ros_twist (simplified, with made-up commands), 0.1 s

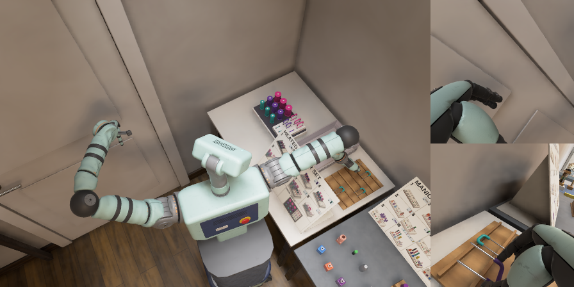R 67 -699 48, 10 -43 -90, -95 -30 4, 20, tips 13 16 105, 12 60 105, 6 37 58. L 441 330 413, 0 0 -100, -100 0 0, 81, tips 13 10 103, 18 -89 104, 3 -90 105. Base. Camera -431 72 1617, 49 -9 -87, -32 -95 -8

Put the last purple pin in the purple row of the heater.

right_twist: {linear: {x: -0.003, y: 0.007, z: 0.035}, angular: {x: -0.10, y: -0.42, z: -0.87}}
right_gripper: {position: 0.005}
right_thumb: {thumb_x: 0.000, thumb_y: 0.000, thumb_z: 0.000}
right_index: {index_x: 0.000, index_y: 0.000, index_z: 0.000}
right_middle: {middle_x: 0.000, middle_y: 0.000, middle_z: 0.000}
left_twist: {linear: {x: 0.000, y: 0.000, z: 0.000}, angular: {x: 0.00, y: 0.00, z: 0.00}}
left_gripper: {position: 0.081}
left_thumb: {thumb_x: 0.000, thumb_y: 0.000, thumb_z: 0.000}
left_index: {index_x: 0.000, index_y: 0.000, index_z: 0.000}
left_middle: {middle_x: 0.000, middle_y: 0.000, middle_z: 0.000}
cmd_vel: {linear: {x: 0.000, y: 0.000}, angular: {z: 0.00}}
